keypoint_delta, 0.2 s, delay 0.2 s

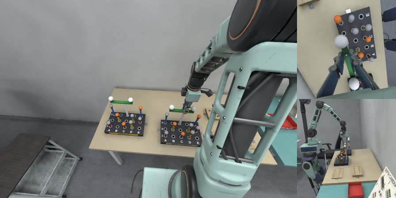R 224 555 420, 1 100 0, -9 0 -100, 17. Base. Camera 757, 0 74 67, 100 0 0

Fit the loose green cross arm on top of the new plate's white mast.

R499500500501500515499500486 B500500500
